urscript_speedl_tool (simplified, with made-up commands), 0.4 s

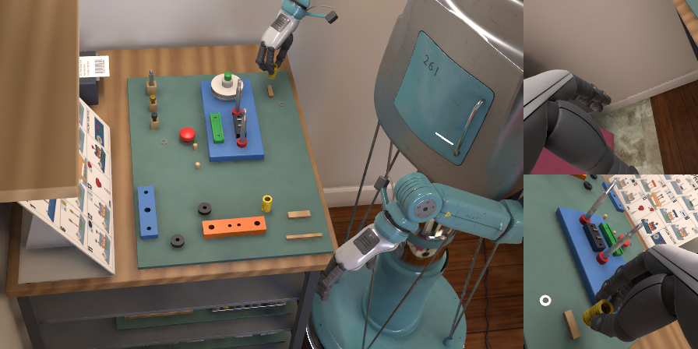R 128 1227 1409, -3 100 -2, -73 -3 -69, 13, tips 14 32 125, 24 60 126, 6 59 125. L 257 1184 770, 0 100 0, 84 0 55, 96, tips 15 12 123, 21 -106 124, 4 -106 125. Base. Camera 2105, 6 76 65, 100 -8 0

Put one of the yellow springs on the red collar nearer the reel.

right: speedl(in_tool([0.025, 0.182, -0.132, -0.03, 0.03, -0.36]), a=5)
right: rq_move(255)
right: set_thumb([0.000, 0.000, 0.000])
right: set_index([0.001, -0.005, -0.002])
right: set_middle([0.000, 0.000, 0.000])
left: speedl(in_tool([0.000, 0.000, 0.000, 0.00, 0.00, 0.00]), a=5)
left: rq_move(0)
left: set_thumb([0.000, 0.000, 0.000])
left: set_index([0.000, 0.000, 0.000])
left: set_middle([0.000, 0.000, 0.000])
set_base([0.000, 0.000, 0.000])
